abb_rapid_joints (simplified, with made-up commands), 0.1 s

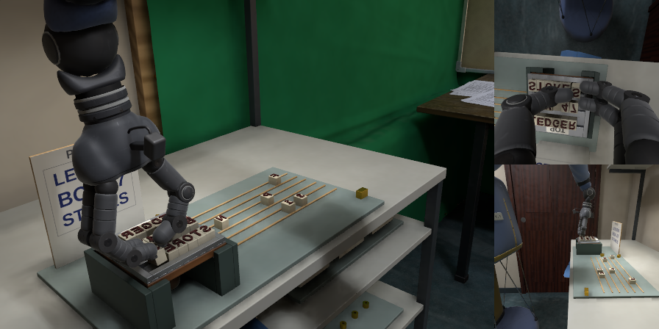R joints 124 5 -113 105 -68 37 89, 615 104 109, -16 -12 -98, -14 99 -9, 9, tips 0 -17 159, 15 14 160, -15 14 160. Torso joints 556. Base. Camera 125 316 421, 74 -56 -37, -62 -79 -5
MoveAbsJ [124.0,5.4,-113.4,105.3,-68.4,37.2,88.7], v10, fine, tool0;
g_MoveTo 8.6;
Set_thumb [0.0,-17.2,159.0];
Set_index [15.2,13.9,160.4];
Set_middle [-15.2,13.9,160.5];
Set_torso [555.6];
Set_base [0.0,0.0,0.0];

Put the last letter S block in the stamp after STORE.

MoveAbsJ [124.7,6.2,-112.5,108.8,-67.4,31.6,92.3], v150, fine, tool0;
g_MoveTo 0.0;
Set_thumb [0.0,-13.6,157.6];
Set_index [15.2,10.8,159.4];
Set_middle [-15.2,10.8,159.4];
Set_base [0.0,-0.1,0.0];
